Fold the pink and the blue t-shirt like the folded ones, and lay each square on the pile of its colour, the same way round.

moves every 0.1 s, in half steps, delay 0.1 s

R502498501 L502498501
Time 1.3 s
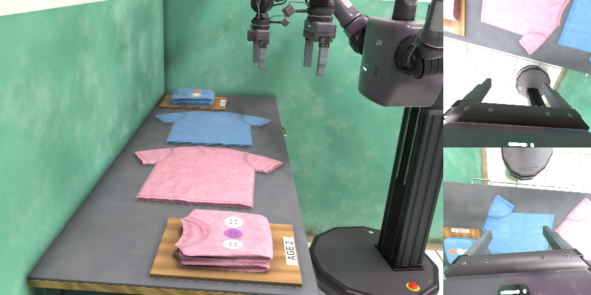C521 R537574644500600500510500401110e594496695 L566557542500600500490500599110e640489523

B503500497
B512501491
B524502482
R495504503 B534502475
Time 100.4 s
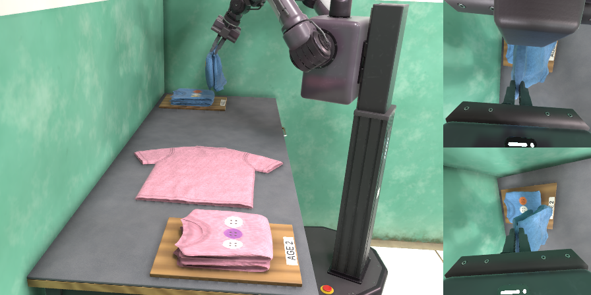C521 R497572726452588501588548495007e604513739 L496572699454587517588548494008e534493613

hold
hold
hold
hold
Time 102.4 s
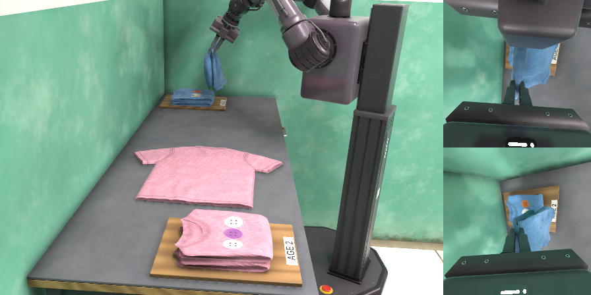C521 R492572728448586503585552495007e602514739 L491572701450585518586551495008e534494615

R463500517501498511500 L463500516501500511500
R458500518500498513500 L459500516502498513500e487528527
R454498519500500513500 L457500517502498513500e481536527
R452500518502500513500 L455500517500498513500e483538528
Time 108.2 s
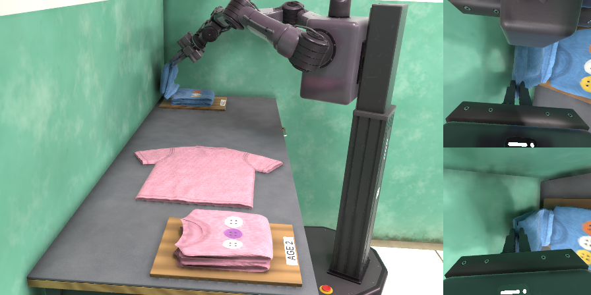C521 R453589740424565502565576498007e582533736 L452588713426564518565576498008e518527629

R541528496500500487500 L540528492500500487500
R544532495499500485500e506492502 L544530493500500485500
R545534496499500483500e504494501 L546532494499500485500
R545532498501500484500 L545534496499500483500
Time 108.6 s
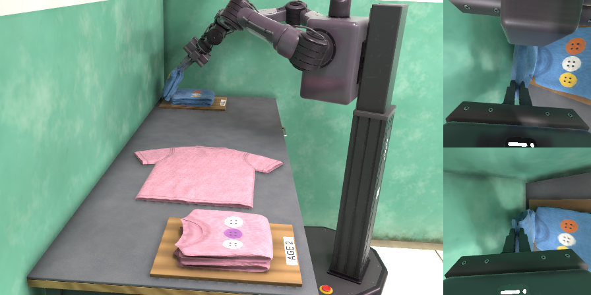C521 R462596740431573502573569498007e585531738 L461595712433572518573569498008e517528628

R547536498499502483500 L547538496499500483500
R545538496499502483500 L546538494499500483500
R544540495499500483500 L544538493499500483500
R541536496501500484500 L540536494499500483500
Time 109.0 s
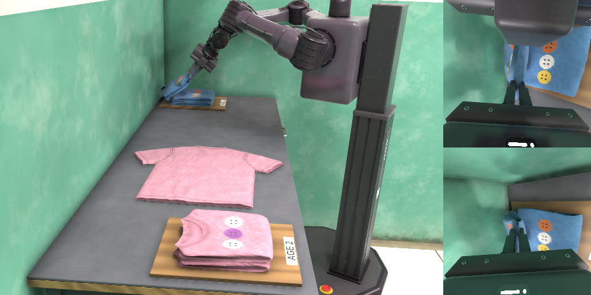C521 R472604739441581502581559497007e587532739 L471604712442580517581559497008e515531628

R526522498501500490500 L525522495
L508504496501500496500
hold
R501498498501500498500 L502498494
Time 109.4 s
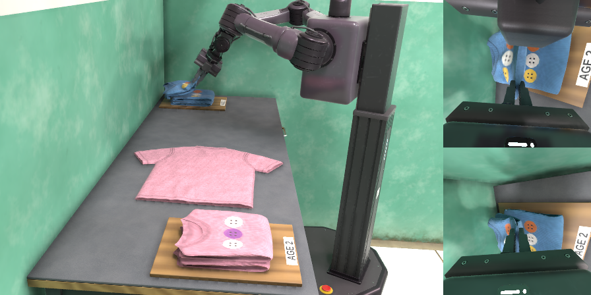C521 R476608739446584502584554498007e588532739 L475608712447583518584554497008e515532628

hold
L501498496
hold
hold
R520512496500500494500 L518514495499500491500e506504508
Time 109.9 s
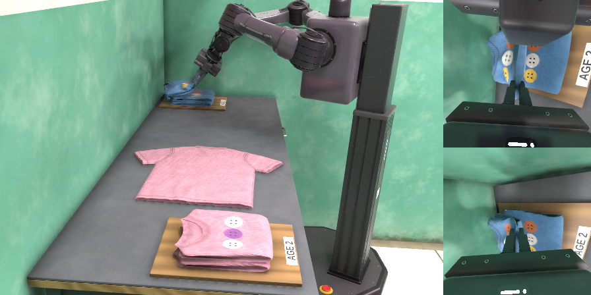C521 R476608739446584502584554498007e587532739 L475608712448583518584554497008e515532628

R537526495499500485500 L535528495499498485500
R539530496499502483500 L539530496499500483500
R537530495501502484500 L535530495499500483500
R533528496501500484500 L531526495500500485500
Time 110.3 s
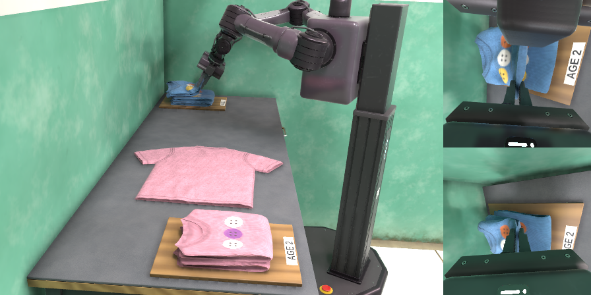C521 R483614739455589501589545497007e587532739 L482614712457589517589545497008e515535628

R528522497500500487500 L529522495500500487500
R525518495499500489500 L525518495499500489500
R522514497501500492500e490498493 L520514496501500492500
R518510497500500494500 L518510495500500494500
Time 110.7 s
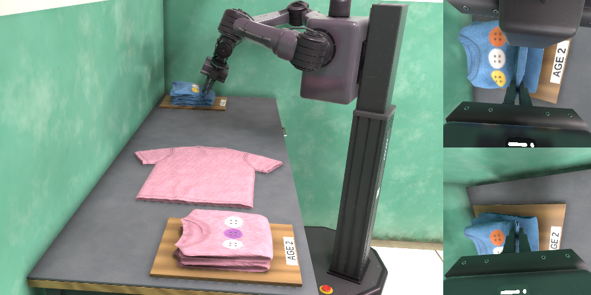C521 R489619739463593501593537497007e587532739 L488619711464592516593537497008e514537628

R513506498499500496500 L514508496500500494500
R509504499 L509504497
hold
hold
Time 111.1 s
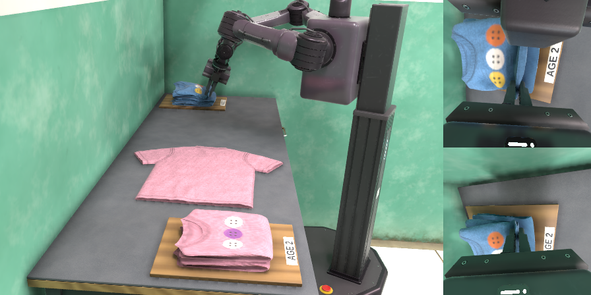C521 R491621739465594501594535497007e587532739 L490621711467593516594534497008e514538628

hold
R494488498502500501500 L493488496501500504500
R486476498503500505500 L486476498502500507500
R480468498501500509500 L480468496501500509500
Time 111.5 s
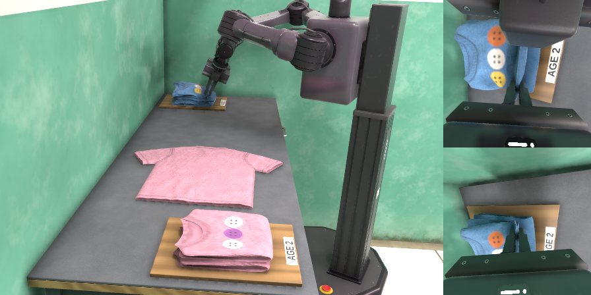C521 R489618739463593501593537497007e587531739 L488618711464592517593537497008e514537628

R477464499501500511500 L476466496501500511500
R473460500500500513500 L472462497500500515500
R466458500501500515500 L469458498500500515500
R462454500501500517500 L465454499501500517500
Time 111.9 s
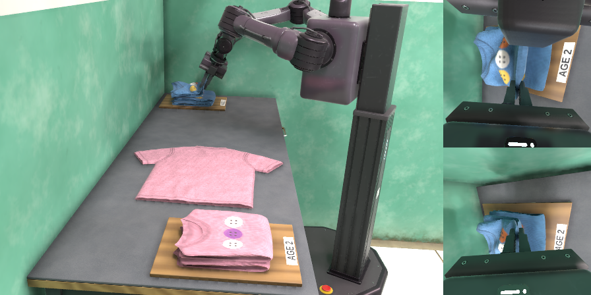C521 R483610739454589502589546498007e588530739 L482610711455588517589546497008e515533628

R460452500500500519500 L459450497502500520500
R456448499502500520500 L455448496501500521500
R452446499501502521500 L451446497501500521500e513476506
R446444499501502523500 L446444497501500523500e513480506
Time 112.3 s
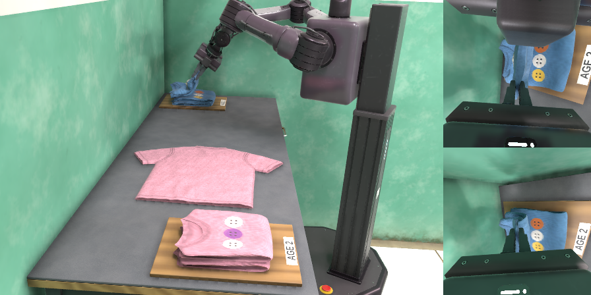C521 R473599739442581502581558497007e588529739 L472599712442580518581559497008e516528627

R443444501501500523500 L444442499501500523500e510488507
R443448501501500523500 L444448499501500523500e510494509
R444452499501500523500 L444452499501500523500e510496507
R446456499501500521500 L444456499501500521500
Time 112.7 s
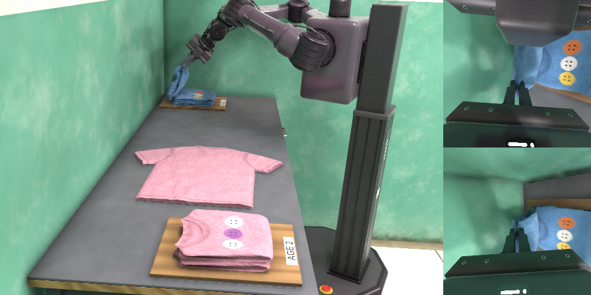C521 R460588740428570502570572497007e585530737 L459588712429568518569572498007e518524628

R446458499501500521500 L446458497501500521500
R448464500501500521500 L448464498500500519500
R452472499503500518500 L450470499501500517500
R456480500501500515500 L456482499501500515500
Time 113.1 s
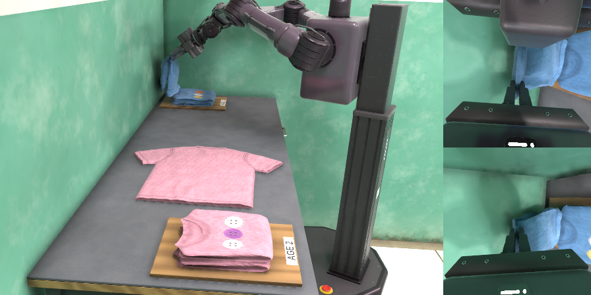C521 R449581740420560503560580498007e581532735 L448581713421559518560580498007e519524629

R463490498500500513500 L463490497502500513500e493526508
R471496499501500511500 L470496496501500511500
R475498498501502509500 L475498494499500508500
R480498498500502506500 L482500496500500506500
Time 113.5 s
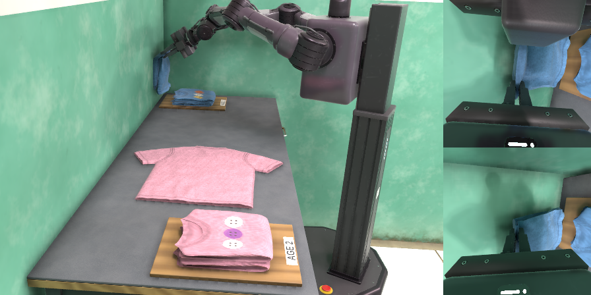C521 R440580740415552503552585498007e575536731 L439579713416551518552585498007e518528630

R486500498501500504500 L487500496501500504500
R492500498 L493500496501500503500
hold
R503498497
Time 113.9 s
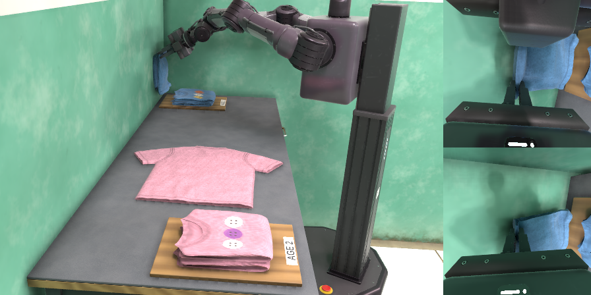C521 R437580741414551503551586499007e573537730 L437580713415550518550586498007e518529630

hold
hold
hold
hold
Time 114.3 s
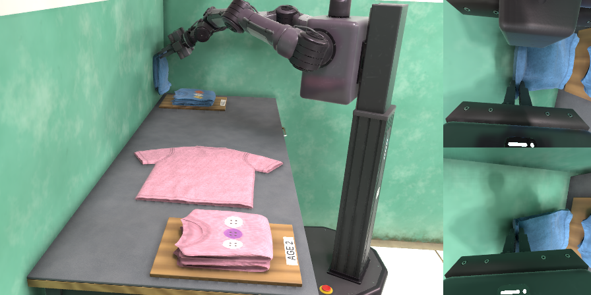C521 R438580740414551503551586499007e574537730 L437580713415550518550586498007e518529630

hold
hold
hold
hold
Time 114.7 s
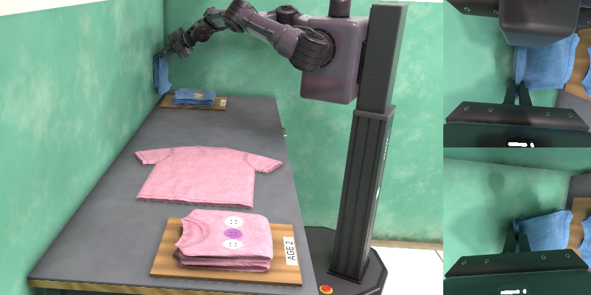C521 R438580740414551503551586499007e574537730 L437580713415550518550586498007e518529630

hold
hold
hold
hold
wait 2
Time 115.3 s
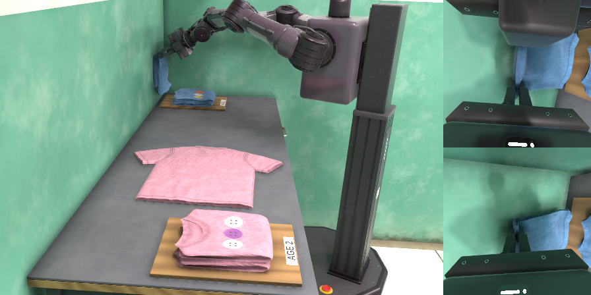C521 R438580740414551503551586499007e574537730 L437580713415550518550586498007e518529630

hold
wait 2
R503508497499500502500 L504510495
R505520497 L504522495
R506528500e492514498 L504528495
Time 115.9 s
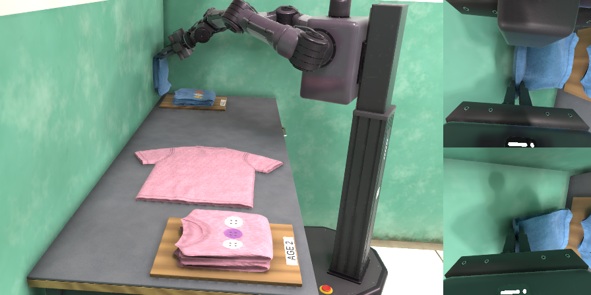C521 R438582740414550502550586498007e574538730 L437582713415550519551586498007e518531630

R507528498501500498500 L506528496501500498500
R516522497499500496500 L516526495499500496500
R528522497501502492500 L529522495501500492500
R544518495501500490500 L542518495501500490500
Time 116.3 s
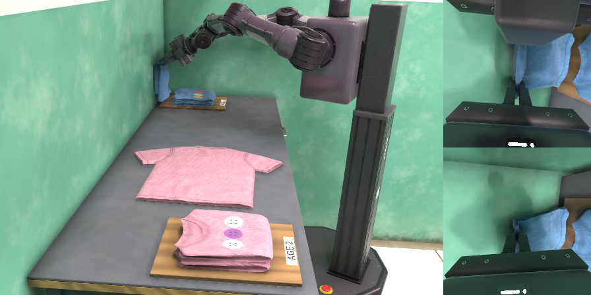C521 R441589740416554503554584498007e575539732 L440589713417553519554584498007e517532630

R552518496500500485500 L551518493500498485500
R556518497500500481500 L557518493499498483500
R556518495500500481500 L557520493498500480500
R559522494499500479500 L557522493499500479500
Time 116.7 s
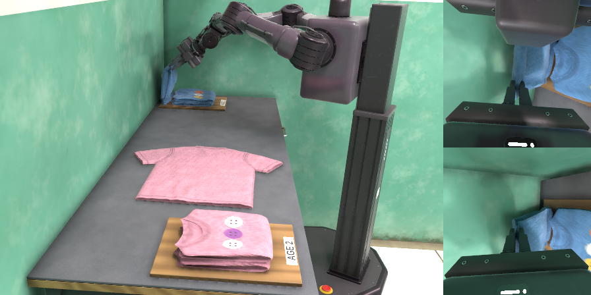C521 R453593740423564502564577498007e582535736 L452593712425563518564577498007e516531628

R558526496499500479500e511484504 L559524494500500479500
R558530496500500479500 L559530494500500479500
R560534496500500479500 L557534493499500479500
R560538496499500477500 L558536496499500479500
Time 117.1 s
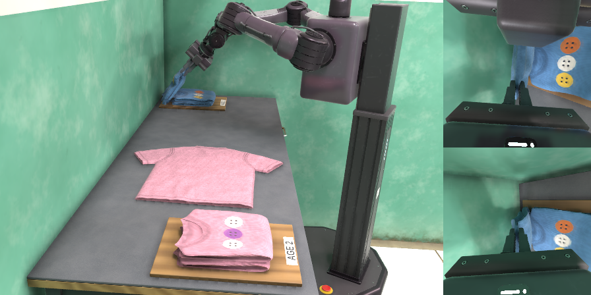C521 R464599739433574502574567498007e585532738 L463599712435573518574567498007e515531627

R558540496499500477500 L558540496499500477500
R554540494499500477500 L556542495499500477500
R552542496499500477500 L553542492499500477500
R550542495501500477500 L551542493500500479500
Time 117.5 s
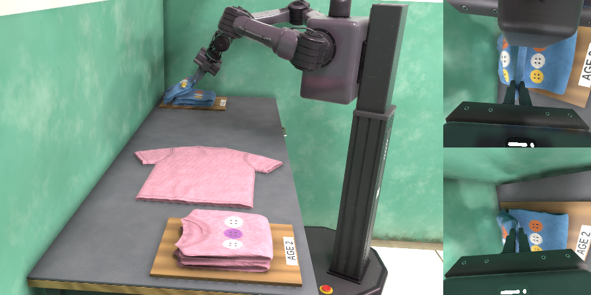C521 R478609739448586501586552497007e588532739 L477610711450585517586551497007e514536627

R547540496500500479500 L545538496500500481500
R541534496499500483500 L541534496499500483500
R539530498499500485500 L537530495501500484500
R535526497500500485500 L533528494500500485500
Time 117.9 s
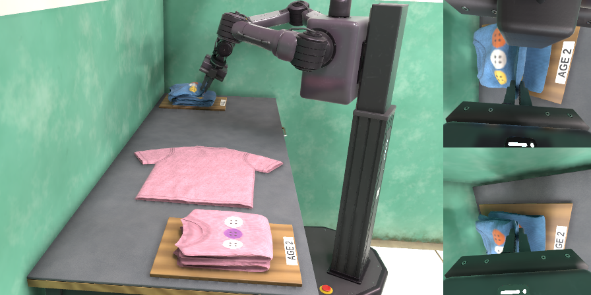C521 R487618739460592501592540497007e588533740 L487618711462591517592539497007e512540627

R527522496502500488500e488500492 L527520496499500489500
R516512497e488498492 L516512495500500494500
hold
hold
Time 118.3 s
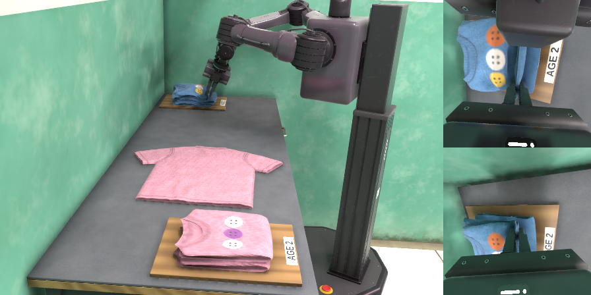C521 R491621738465594501594535497007e587532739 L490621711466592517594535497007e512542627

hold
R501498498499500497515 L501498498499500497515
R503498499 L503496497
R505498497 L506496496
R509498497501500498500 L508498496501500498500
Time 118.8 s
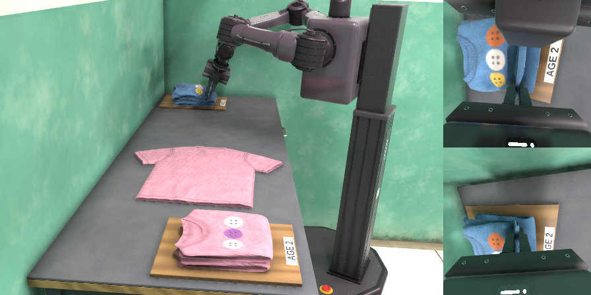C521 R491621739466594500594534497021e587532739 L490621711467593516594534497021e512542627

R509494497501500496500 L509496497502500494500
R511496497501500492500 L512496495501500492500
R514498496499500489500 L514496496499500489500
R516498495500500487500 L516498497500500487500
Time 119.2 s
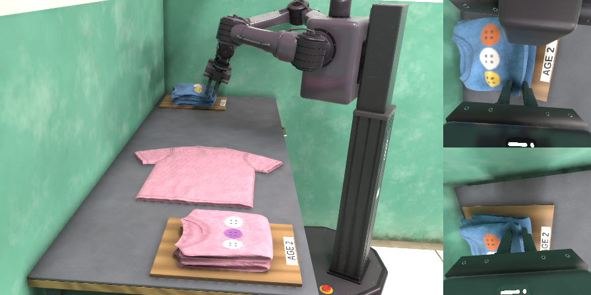C521 R493620739469595501595531497022e587531739 L492620711470594517595531497023e512542627

R518496497500500485500 L518498497500500485500e503496503
R518496497500500485500 L520496496500500485500e504492506
R520496496500500487500 L520496496500500487500e504496506
R520496496500500487500 L520498496500500487500e504496506
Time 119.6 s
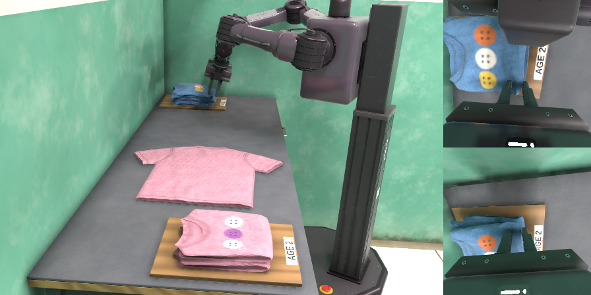C521 R497620738480598501598520497022e583530736 L496620711481597516598520497023e512541627

R518494497500500487500 L518496497500500487500e505492504
R516492497499500489500 L516492497499500489500e505496504
R516486497500500494500 L514484496500500494500e505490504
R514480496499500496500 L514478496499500496500e506484502
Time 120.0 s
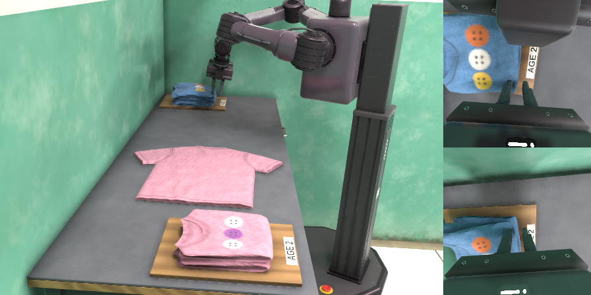C521 R500619738489599500599511497022e581528734 L500619711489598516599511497022e512538627

R511468493 L511470493e506476500
R507460492 L506462489e506466496
R504454493 L501454490e508462494
R502454494 L502454494e513462498
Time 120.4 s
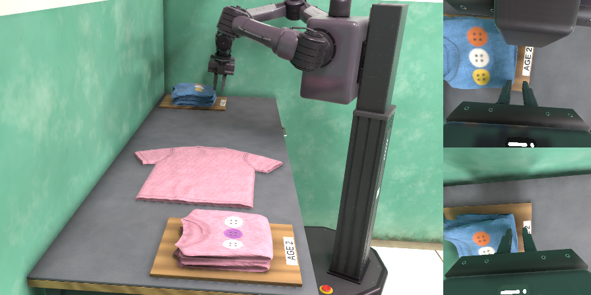C521 R502612737490599500599510497022e583524733 L501612710491598516599510497022e513531625

R501472496 L501472496
R501490498
L501500498
hold
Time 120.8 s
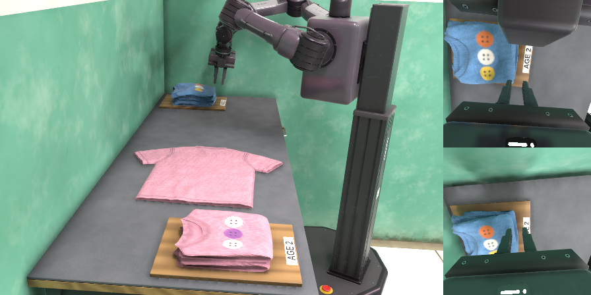C521 R502607737490599499599510497022e583522733 L501607710491598515599510497022e514527625

hold
hold
R478498497503500503496 L478498497501500503496
R452500499504498508500 L452500499502500507500
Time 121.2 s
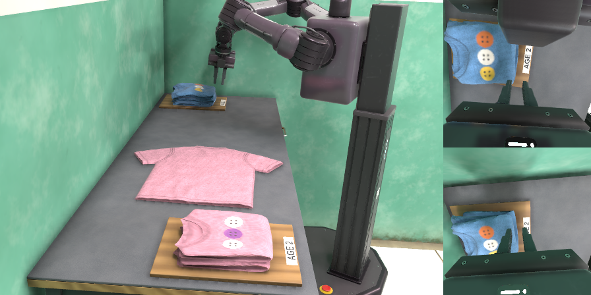C521 R502607737490599500599510497022e583522733 L501607710490598516599510497022e514527625

R444502499502498507500 L443504501501500509500
R448502498500500506500 L448504500502500507500
R454504498500500506500 L454502500500498506500
R458504499502500507500 L460502500500498506500
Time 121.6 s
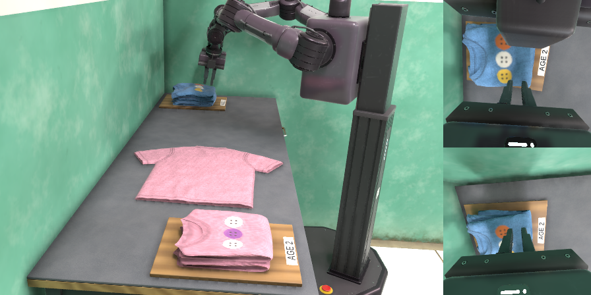C521 R488608737484599501599516498018e574526726 L487608710485598516599516498018e515529627

R466506500 L469506498501500504500
R473508498501500504500 L473508498501500504500
R480510496 L480512498
R488514498 L488516498501500503500
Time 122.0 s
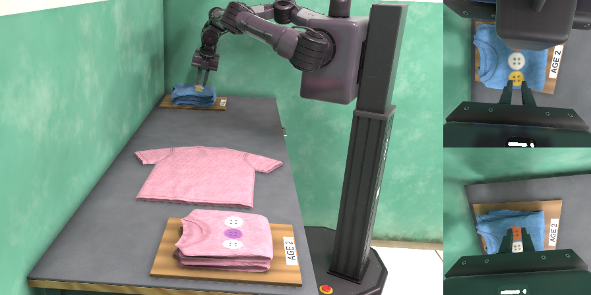C521 R481610738481598501598519498018e569530722 L481610711482597516598519498018e516532629

R494522498499500502500 L492522498501500503500
R494528498501500504500 L493528496
R496530499 L495530496499500502500
R499528497 L497528497
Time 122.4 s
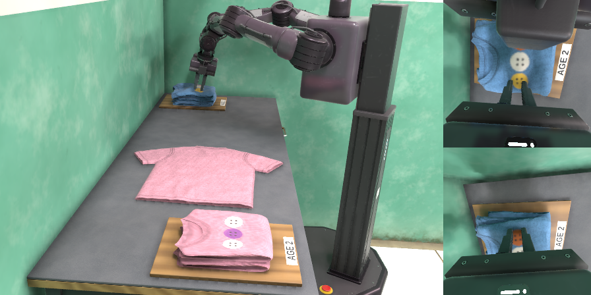C521 R479616738480598501598520498018e567533722 L479616711481597516598520498018e516535629

R499518497 L499520497
R501510496 L499510496
R503504497
L502500494
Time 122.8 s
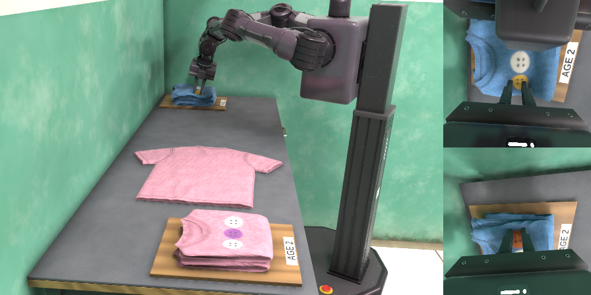C521 R479620738479598501598521498018e567535721 L478619711480597516598520498018e515537630

R503498497
R503496497 L503496497
R505490497 L506490496
R509484497 L508484494
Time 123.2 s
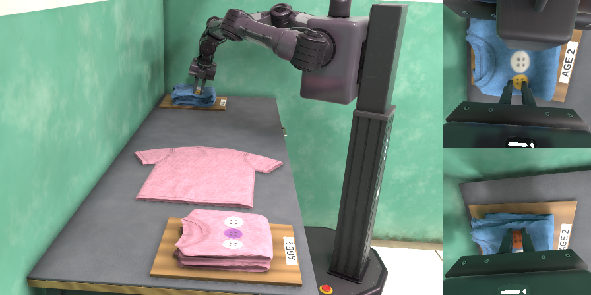C521 R479619738479598501598521498018e567535722 L479619711480597516598520498018e515537630

R513476494 L511476493
R515470492499500497500 L513470494501500498500e504482499
R517464493 L515464492
R519458493501500496500 L516460490501500498500
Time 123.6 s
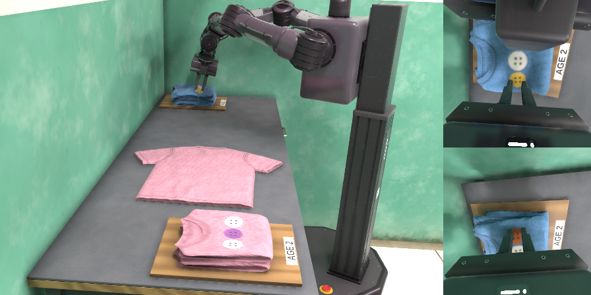C521 R481614737480598501598520498018e569532723 L481614710481597516598520498018e515533628

R521456492 L520456490499500496500
R520456492501500498500 L520456490
R514472494499500497500 L514472494501500498500
R508490496 L506490496
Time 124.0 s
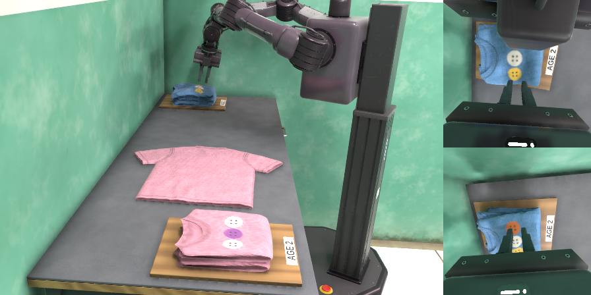C521 R485604736482598501598518498018e572526724 L485604709483597516598518498018e515527626

hold
hold
hold
hold
